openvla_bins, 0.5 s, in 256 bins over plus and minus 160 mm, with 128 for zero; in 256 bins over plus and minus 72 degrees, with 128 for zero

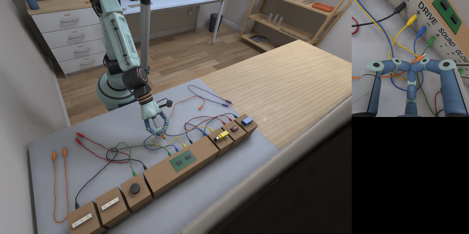R -58 73 681, 39 88 26, -69 47 -55, 1, tips 0 -8 133, 8 4 130, -6 7 135. Base. Camera 636, 6 -63 -78

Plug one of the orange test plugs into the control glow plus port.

98 180 93 138 100 136 0 128 129 127 126 127 127 130 127 127 128 128 128
